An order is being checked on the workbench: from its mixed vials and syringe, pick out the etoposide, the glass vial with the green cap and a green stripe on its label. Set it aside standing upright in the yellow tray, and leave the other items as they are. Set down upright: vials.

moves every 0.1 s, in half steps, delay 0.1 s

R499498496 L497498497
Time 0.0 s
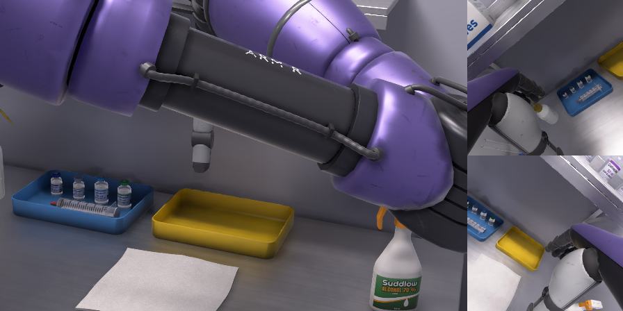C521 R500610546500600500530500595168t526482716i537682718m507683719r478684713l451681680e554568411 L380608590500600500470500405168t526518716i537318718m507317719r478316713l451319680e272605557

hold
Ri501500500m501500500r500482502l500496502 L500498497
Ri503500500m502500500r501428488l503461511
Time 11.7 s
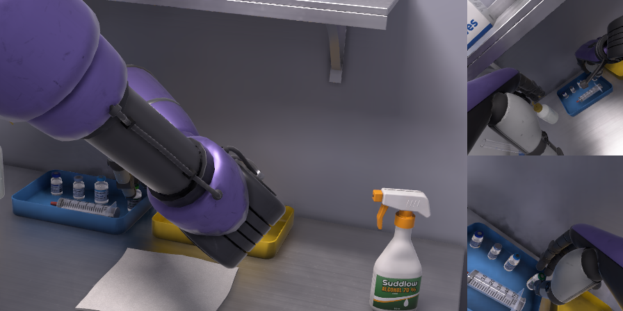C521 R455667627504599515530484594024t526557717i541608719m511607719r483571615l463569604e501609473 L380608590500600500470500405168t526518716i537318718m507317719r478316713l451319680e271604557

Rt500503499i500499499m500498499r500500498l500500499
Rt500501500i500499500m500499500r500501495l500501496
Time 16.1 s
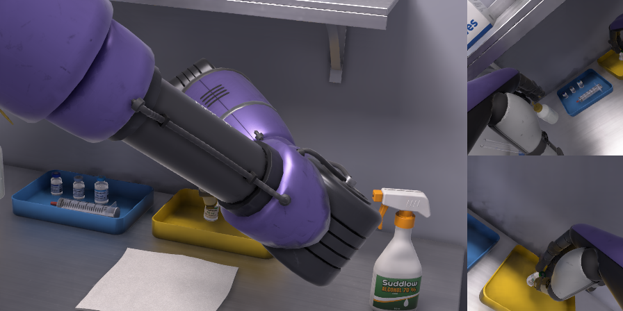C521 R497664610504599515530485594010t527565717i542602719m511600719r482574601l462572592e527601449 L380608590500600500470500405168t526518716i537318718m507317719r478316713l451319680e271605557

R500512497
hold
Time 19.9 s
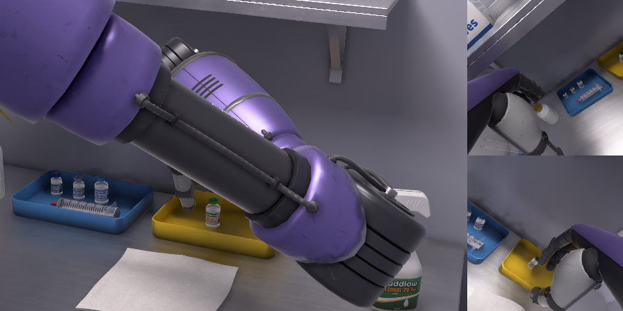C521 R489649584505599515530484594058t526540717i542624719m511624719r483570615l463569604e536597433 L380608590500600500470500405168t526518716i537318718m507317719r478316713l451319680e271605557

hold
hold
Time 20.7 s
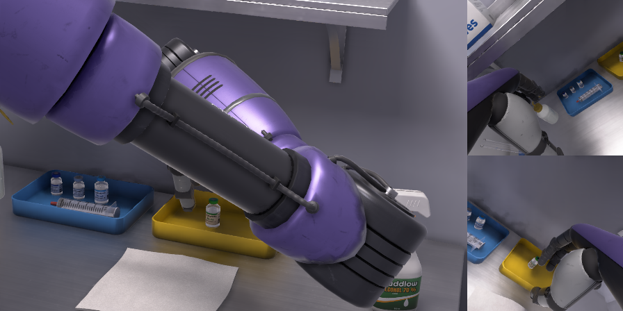C521 R489649584505599515530485594058t526540717i542624719m511624719r483570615l463569604e536597432 L380608590500600500470500405168t526518716i537318718m507317719r478316713l451319680e271605557

hold
hold
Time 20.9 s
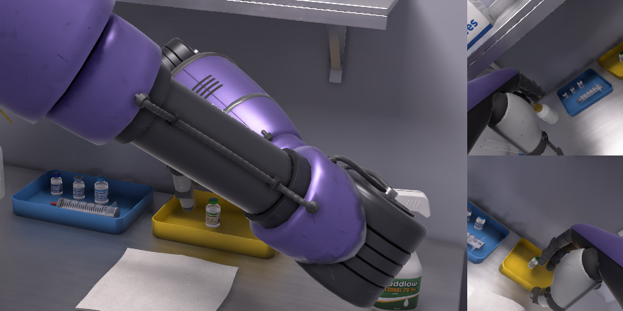C521 R489649584505599515530485594058t526540717i542624719m511624719r483570615l463569604e536597432 L380608590500600500470500405168t526518716i537318718m507317719r478316713l451319680e271605557

done
